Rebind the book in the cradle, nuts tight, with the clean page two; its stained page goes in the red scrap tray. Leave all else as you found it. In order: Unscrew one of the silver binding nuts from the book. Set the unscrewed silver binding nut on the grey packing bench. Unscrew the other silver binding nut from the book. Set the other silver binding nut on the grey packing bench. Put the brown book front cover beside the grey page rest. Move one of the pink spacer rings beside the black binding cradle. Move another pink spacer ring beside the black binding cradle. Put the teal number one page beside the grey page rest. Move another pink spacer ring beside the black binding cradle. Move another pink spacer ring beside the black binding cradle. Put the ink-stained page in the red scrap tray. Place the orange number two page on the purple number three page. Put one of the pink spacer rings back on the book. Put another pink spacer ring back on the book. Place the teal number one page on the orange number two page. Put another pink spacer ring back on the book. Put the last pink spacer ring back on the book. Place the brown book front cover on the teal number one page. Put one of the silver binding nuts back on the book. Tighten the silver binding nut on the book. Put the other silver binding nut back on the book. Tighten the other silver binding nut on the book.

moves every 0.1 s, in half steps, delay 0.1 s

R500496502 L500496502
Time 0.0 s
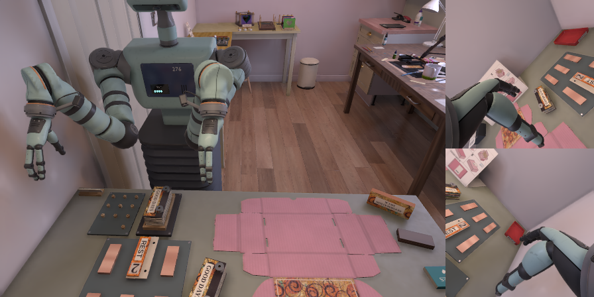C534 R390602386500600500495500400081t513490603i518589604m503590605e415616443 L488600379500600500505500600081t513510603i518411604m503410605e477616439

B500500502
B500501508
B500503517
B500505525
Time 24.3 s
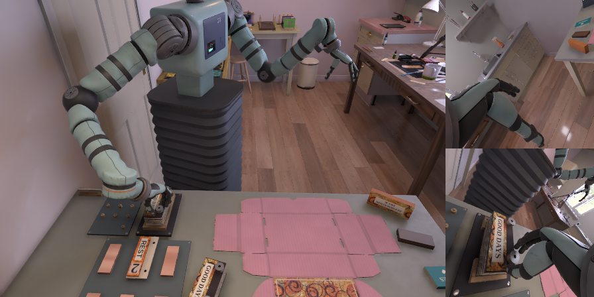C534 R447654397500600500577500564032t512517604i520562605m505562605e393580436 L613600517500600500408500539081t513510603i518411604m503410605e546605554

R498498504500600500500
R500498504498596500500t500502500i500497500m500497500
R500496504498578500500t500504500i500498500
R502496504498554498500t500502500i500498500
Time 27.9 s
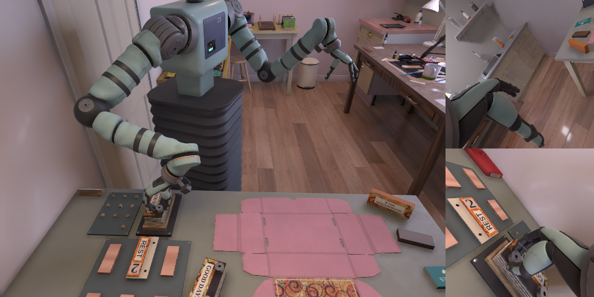C534 R447654398500600500400500491028t513519604i520559605m506559605e407584422 L613600517500600500408500538081t513510603i518411604m503410605e545605555

hold
Ri500501500
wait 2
R500496502498520500500
R500496502498542500500
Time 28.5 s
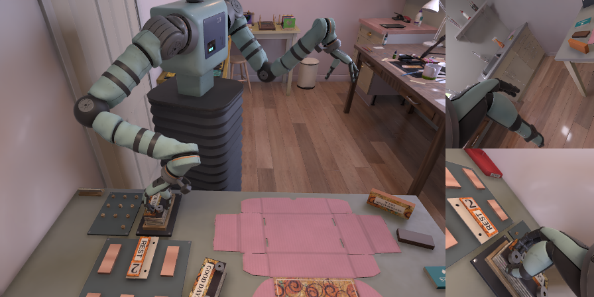C534 R447654398500600500400500493032t513517604i520561605m506562605e407583421 L613600517500600500408500539081t513510603i518411604m503410605e545605555

R502496502500568500500
R500496502500590500500
R500494500500600500500e508486484
R500492502500602498500
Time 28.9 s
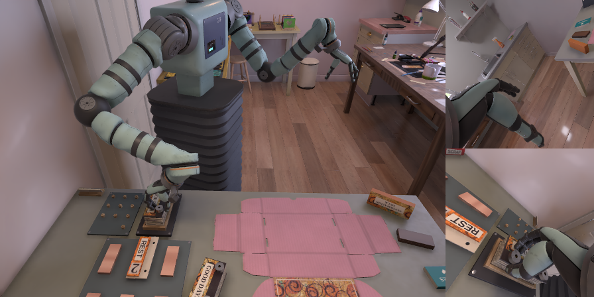C534 R447654398500600499412500548032t513517604i520561605m506562605e410580416 L613600517500600500408500539081t513510603i518411604m503410605e545605555

R498494502500602498500
R498494502500602500500e482496512
R500496502500600500500
R498498502500600500500
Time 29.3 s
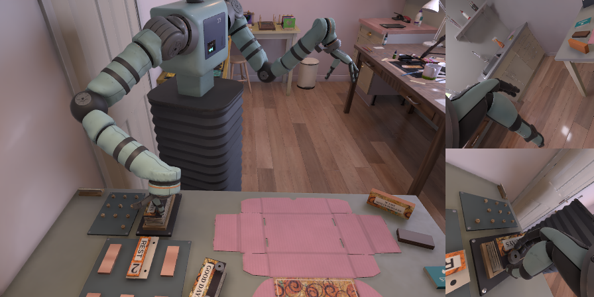C534 R447654397500600500472500596032t513517604i520561605m506562605e407578418 L613600517500600500408500539081t513510603i518411604m503410605e545605554

R498496502500600498500
R498496502500600498500
R498498502500600500500e455514561
R496498504500600500500
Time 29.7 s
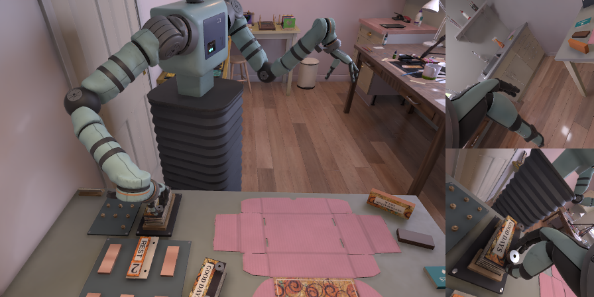C534 R447654397500600500547500588032t513517604i520561605m506562605e398580428 L613600517500600500408500539081t513510603i518411604m503410605e546605554

R496498504498600500500
R498498504498600500500
R500498504498600498500
R500498504498598498500t500503500i500498500m500497500
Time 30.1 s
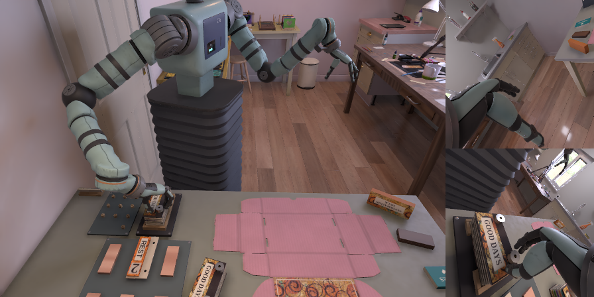C534 R447654397499600501595500530032t513517604i520561605m506562605e389581445 L613600517500600500408500538081t513510603i518411604m503410605e546605554

R500496504498578500500t500504500i500499500m500498500
R502496502498552500500t500502500i500499500
R502502502498526500500t500505500i500494500m500495500
R502506502i500491500
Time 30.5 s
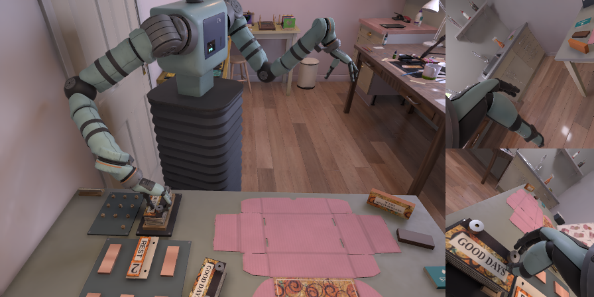C534 R447654397500600500598500479027t513520604i520560605m506560605e385582455 L613600517500600500408500538081t513510603i518411604m503410605e545605554

R502502502t500504500i500496500m500495500
R500498502500496500500t500504500i499500500m500495500
R500496504500480500500t500501500i499499500m500499500
R500496504500458500500t500505499i499495499m500498499
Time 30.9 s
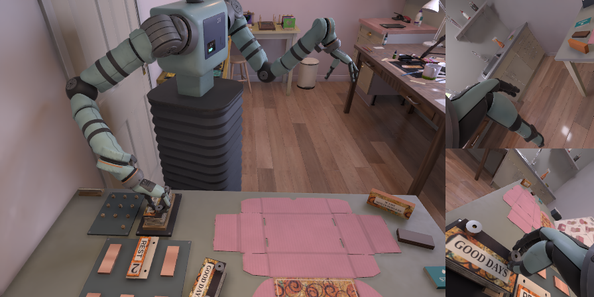C534 R447655397500600500598500481019t513524605i520556605m506554606e386582454 L613600517500600500408500539081t513510603i518411604m503410605e545605554

R500498502500432500500t500506498
R502498500500410500500t500507498i500495499m500496498
R502496500500400500500t500507498
R502496500500398500500t500509498i499495499m499495498
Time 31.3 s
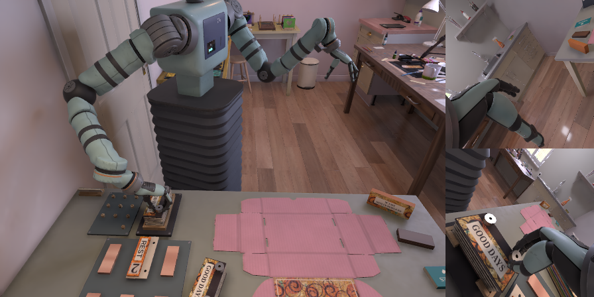C534 R447655398500600500594500535016t513525604i520553605m506554605e391581439 L613600517500600500408500539081t513510603i518411604m503410605e545605554

R502496502500396502500t500510497i499495498
R502496502500396502500t500511497i499494498m499494498
R500496502500398502500m500495498
R500496502500398502500t500512497i499493499m500493498e547498449
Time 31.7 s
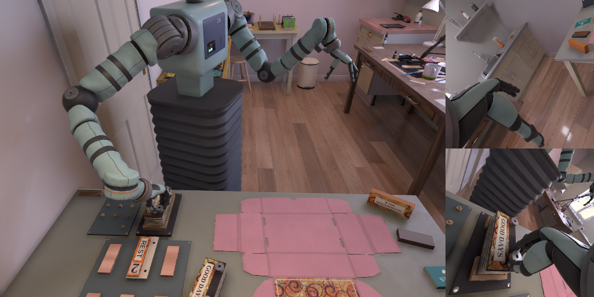C534 R447655397501600500542500591015t513525604i520553605m505554605e401579424 L613600517500600500408500539081t513510603i518411604m503410605e546605554

R502496502500396502500
R502496504500396502500
R500496504500398500500
R498496502500398500500e522506486
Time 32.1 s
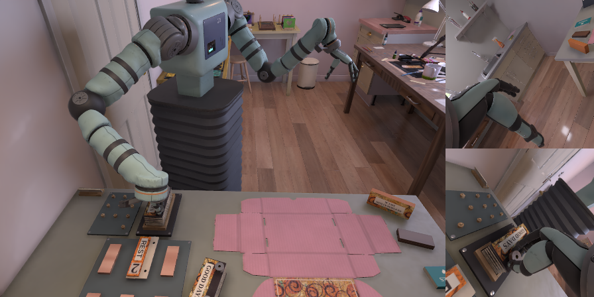C534 R447655398500600500466500594015t513525605i520552606m505553605e409578416 L613600517500600500408500538081t513510603i518411604m503410605e546605554

R500496502498396502500
R500496504498398500500
R500496504500398500500e494516514
R500496504500402500500
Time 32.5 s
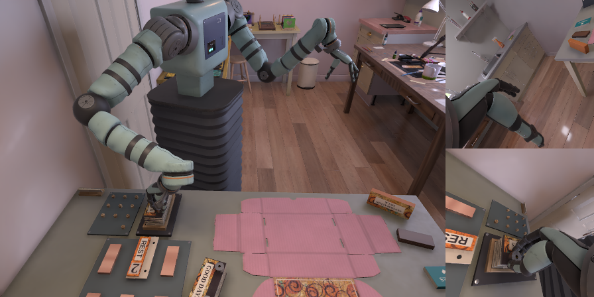C534 R447654397500600500410500543015t513525605i520552606m505553605e410581417 L613600517500600500408500538081t513510603i518411604m503410605e545605554

R500498504498422500500t499513496i499494498
R500498504498446500500t499510497i499496498m500496498
R498496504498472500500t500503499i500499499m500499499
Rt500499500i500501500m500501500
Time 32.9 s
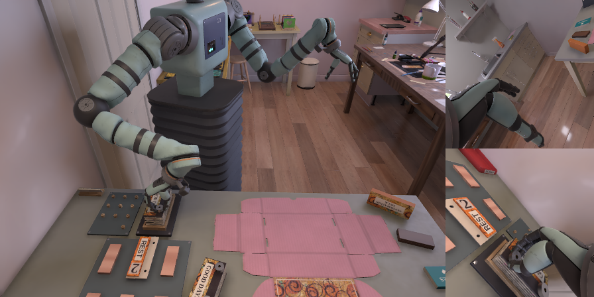C534 R447654398500600500400500492015t513525604i520552605m505553605e407583421 L613600517500600500408500538081t513510603i518411604m503410605e546605554

R500498504500500500500t500498500i500501500m500501500
Rt500498500i500502500m500502500
Rt500498500i500502500m500502500
R500496502t500495500i500507500m500505500
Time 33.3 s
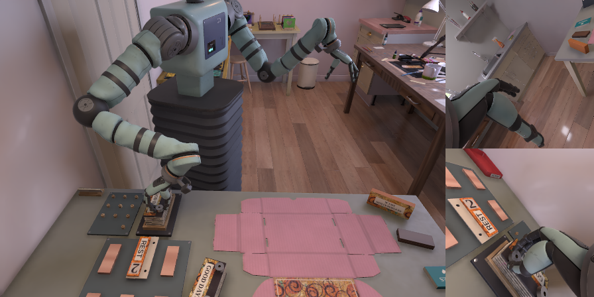C534 R447654398500600500400500491020t513522605i520555605m505555605e407583421 L613600517500600500408500539081t513510603i518411604m503410605e546605554

Rt500494500i500508500m500506500
Ri500506500
Rt500498500
hold
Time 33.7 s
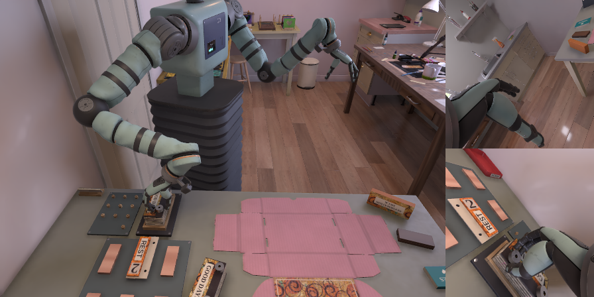C534 R447654398500600500400500491032t513517605i520562606m505561605e407583421 L613600517500600500408500538081t513510603i518411604m503410605e546605554

hold
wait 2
R498496502500520500500i500499500e506502496
R498496502500542500500
R500496502500568500500
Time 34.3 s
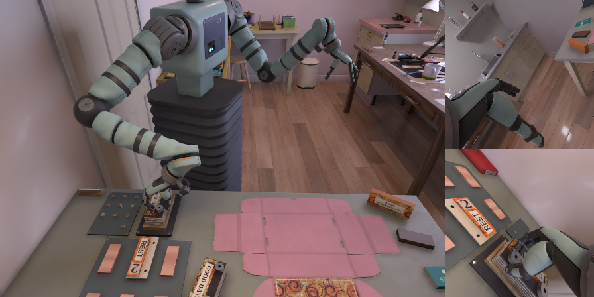C534 R447654398500600500400500507032t513517605i520562606m505562605e408583419 L613600517500600500408500538081t513510603i518411604m503410605e546605554

R500496502500590500500
R500494500500600500500e510486484
R500494502500602500500
R498494502500602500500
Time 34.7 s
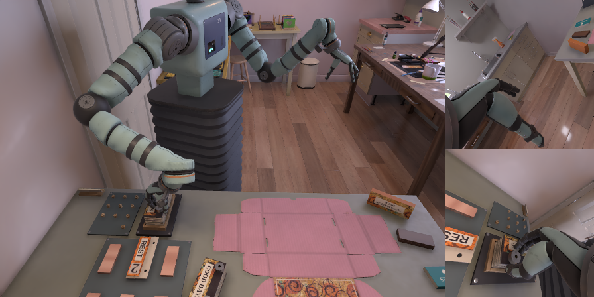C534 R447654398500600500430500572032t513517605i520561606m505562605e410579415 L613600517500600500408500539081t513510603i518411604m503410605e545605554

R498494502500600500500
R498496502500600498500e474502524
R498496502500600498500
R498496502500600500500
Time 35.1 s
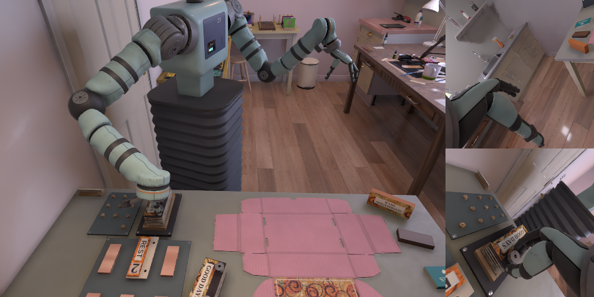C534 R447654397500600500500500600032t513517605i520561606m505562605e405578419 L613600517500600500408500539081t513510603i518411604m503410605e545605555

R498498502500602500500
R498498502498600500500e453514561
R498498504498600500500
R498498504500600498500
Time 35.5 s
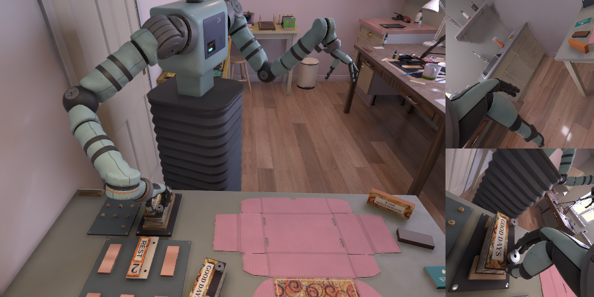C534 R447654397499600500571500571032t513517605i520561606m505562605e395580432 L613600517500600500408500538081t513510603i518411604m503410605e545605555

R498496504498600498500
R498498504498600500500
R498498504498596500500t500503500i500498500m500497500
R500498504498576500500t500504499m500498499
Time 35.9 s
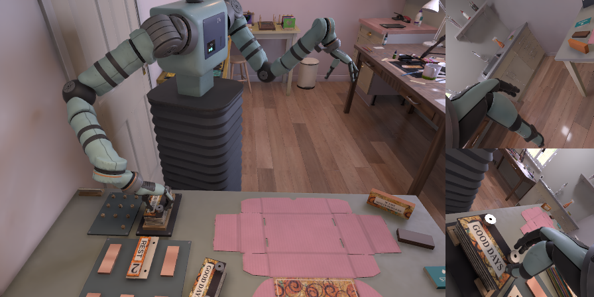C534 R446654397500600501600500502031t513517605i520561606m505561605e387581449 L613600517500600500408500538081t513510603i518411604m503410605e545605554

R502498504498552498500t500502500i500497500m500498500
R502500502500526498500t500504500i500494500m500495500
R502504502500508500500i500494500
Rt500504500i500494500m500495500
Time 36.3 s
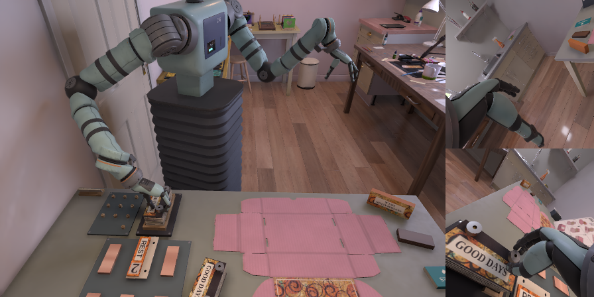C534 R447654397500600500597500477022t513522604i520556606m505556605e386582455 L613600517500600500408500538081t513510603i518411604m503410605e545605554

R500498502498496500500t499504500i500500499m500495500
R500496502500480500500t499504500
R500496504500458500500t500501500i499497500m501500500
R500498502500432502500t500504499i499493499m500499499
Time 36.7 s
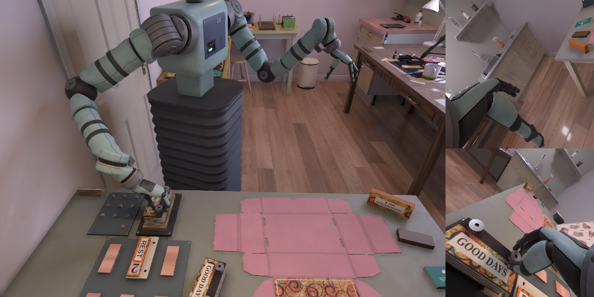C534 R447654398500600500600500493018t513524605i520556605m505553606e386581451 L613600517500600500408500539081t513510603i518411604m503410605e545605554

R502498502500410502500t501508498i499491499m500496498
R502496502500400500500t501508497i499493498
R500496500500398500500t501509497
R500496502500398500500
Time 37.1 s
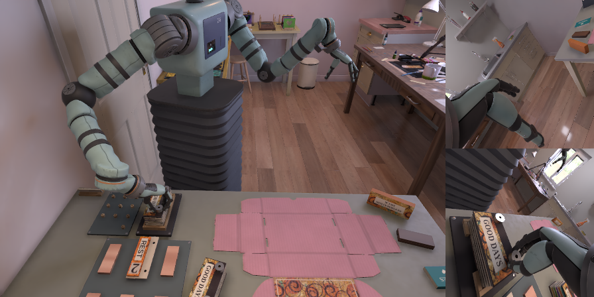C534 R447655397500600500579500561016t513525604i520553606m505553605e393580435 L613600517500600500408500539081t513510603i518411604m503410605e545605554

R502496502500398502500t500510497i499494498
R502496502500398502500t501511497i499493498m500496498
R500496502500398502500m500495498
R500496504500398502500e543500459
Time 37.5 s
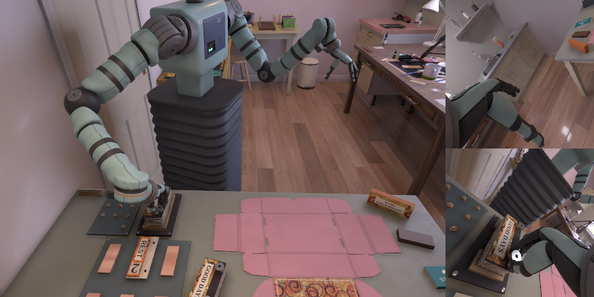C534 R447655397500600500514500599015t514525604i520553605m505552605e403578421 L613600517500600500408500539081t513510603i518411604m503410605e545605555

R500496504500396500500
R500496502500396500500m500496498
R500496502498398502500
R500496504498400500500e514508494
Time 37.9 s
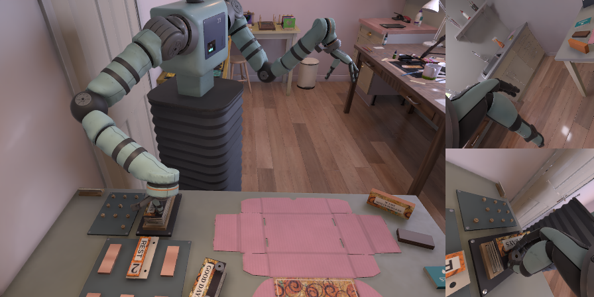C534 R447654398500600500440500580015t514525604i520553605m505552604e410578415 L613600517500600500408500538081t513510603i518411604m503410605e546605554

R500496504500400500500
R498496504500398500500e494516514
R498496504498404500500
R500496504498424500500
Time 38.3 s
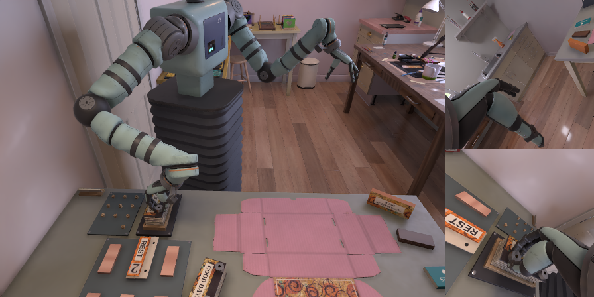C534 R447654398500600500401500516015t514525604i520553605m505552604e409581418 L613600517500600500408500538081t513510603i518411604m503410605e545605554

R500496502500448500500t500509498i499495499m500497499e486516524
R498496502500472500500t500503500i500498500m500499500
Rt500499500i500501500m500501500
R500498502t500499500i500501500m500501500
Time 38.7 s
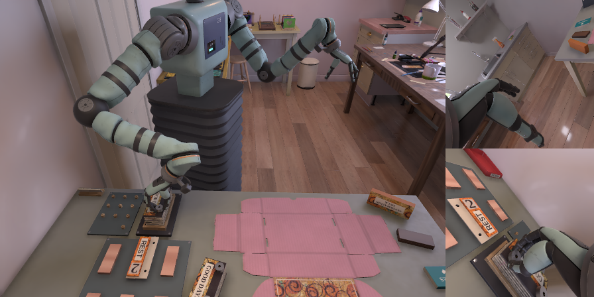C534 R447654398500600500400500490017t514524605i521554606m505553605e406583421 L613600517500600500408500538081t513510603i518411604m503410605e545605554

Rt500498500i500502500m500502500
Rt500498500i500502500m500503500
Rt500494500i500507500m500506500
Rt500495500i499507499m500507500
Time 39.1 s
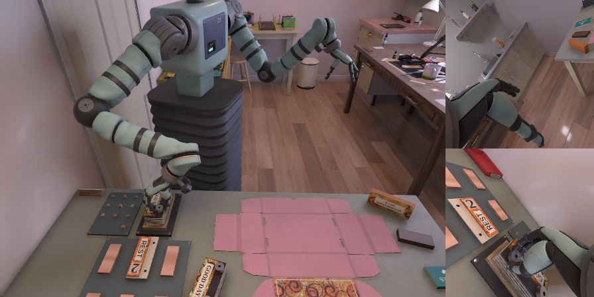C534 R447654398500600500400500491023t514521604i521557606m505556605e407583421 L613600517500600500408500539081t513510603i518411604m503410605e545605554

Rt499496500
Ri499502500
hold
hold
R498496502500520500500
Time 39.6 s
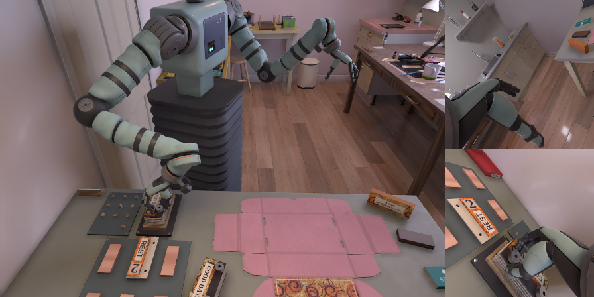C534 R447654398500600500400500491032t513517604i520562606m505562605e407583421 L613600517500600500408500538081t513510603i518411604m503410605e545605554

R498496502500542500500
R500496502500568500500
R500494502500592500500
R502494500500600500500e510486484
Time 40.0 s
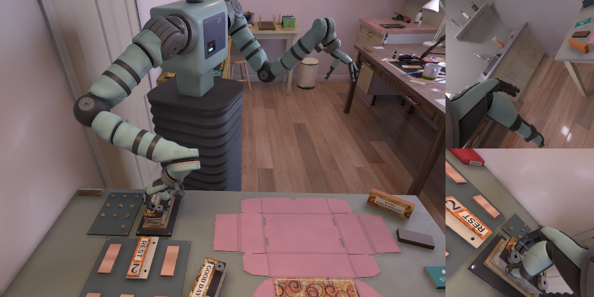C534 R447654398500600500405500530032t513517604i520562606m505562605e410580416 L613600517500600500408500538081t513510603i518411604m503410605e545605554

R500494500500602500500
R498494502500602500500
R498494502500600500500e482498514
R498496502500600500500
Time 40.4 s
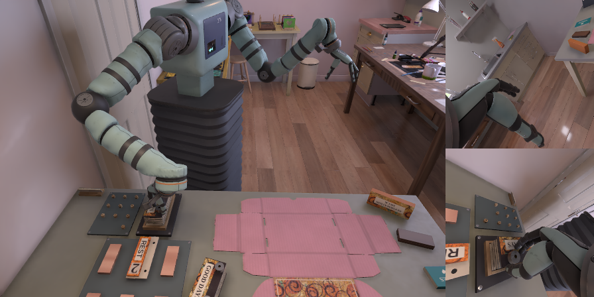C534 R447654397500600500454500589032t513517604i520562606m505562605e408578416 L613600517500600500408500539081t513510603i518411604m503410605e545605555

R498498502500600500500
R498498502500600498500
R498496504498600498500
R498496502498600500500
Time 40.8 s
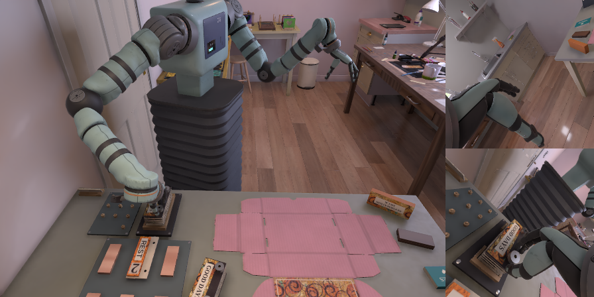C534 R447654397500600500529500596032t513517604i520562606m505562605e400578424 L613600517500600500408500539081t513510603i518411604m503410605e545605555

R498498502500600500500
R498498504500600500500e455516577
R498496504498602500500
R498498504498602500500
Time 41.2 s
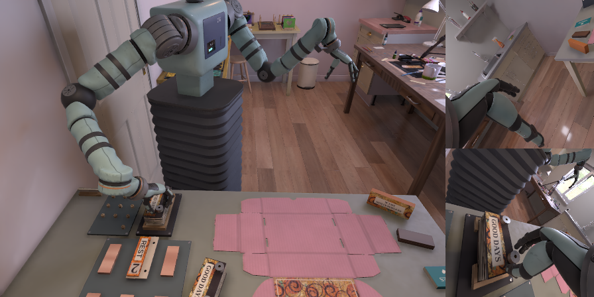C534 R447654397499600501588500548032t513517604i520562606m505562605e390580440 L613600517500600500408500538081t513510603i518411604m503410605e546605554

R500498504498596498500t500502500i500497500m501498500
R500498504498576498500t500504499i500497499m500499500
R502498504498552500500t500508499i500495499m500497500
R502500504498526500500t500504500i500495500m500496500
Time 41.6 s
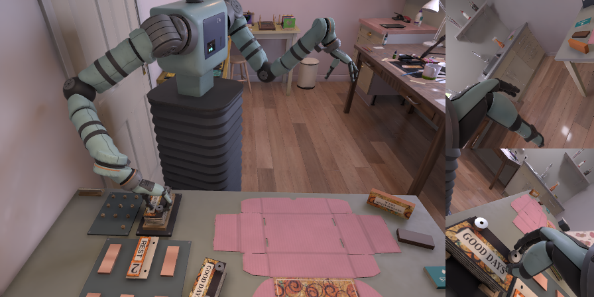C534 R446653397500600501599500485028t513520604i520559605m505561605e385581453 L613600517500600500408500538081t513510603i518411604m503410605e545605554

R502502502t500503500m500491500
R502502502t500502500i500496500m500496500
R500500502500496500500t500503500i500501500m500496500
R500496502500480500500m500501500
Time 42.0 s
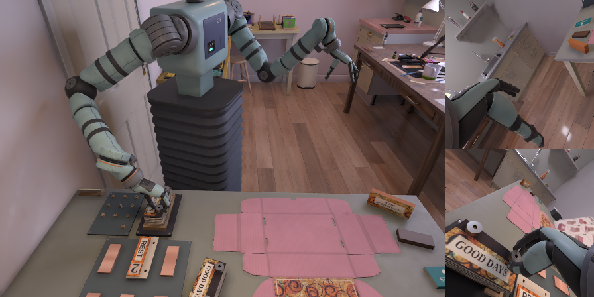C534 R447654397500600500598500478019t513523604i520555605m505554605e386581454 L613600517500600500408500539081t513510603i518411604m503410605e545605554

R500496502500460500500t500501500i500498500m500498500
R500498502500432500500t500505499i500494499m500496499
R502498502500408500500t500503499i500495499m500497499
R502496502500400500500t500505499m500497499
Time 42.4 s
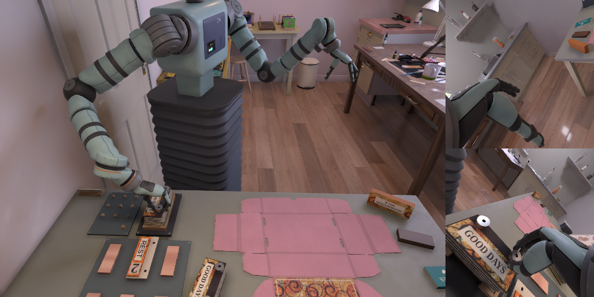C534 R447654397500600500598500517017t513525604i520555606m505553605e389581443 L613600517500600500408500538081t513510603i518411604m503410605e545605554

R502496502500398500500t501506498i499496499
R502496502500398502500t501508498m500497499
R500496502500398502500t501509497i499495498
R500496502500398500500t500510497i499494498m500496498
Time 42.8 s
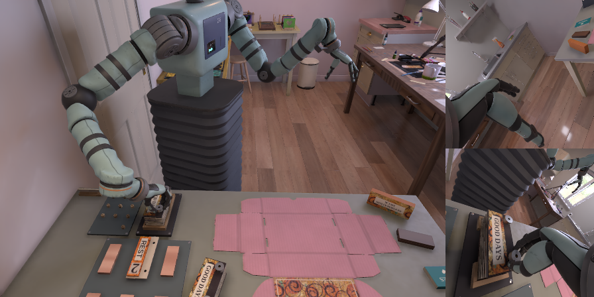C534 R447654397500600500558500581016t514525604i520555605m505553605e398579427 L613600517500600500408500539081t513510603i518411604m503410605e546605554

R500496502500398500500
R500496504498398502500t500510497
R500496504498400502500e537502469
R500496504500400502500
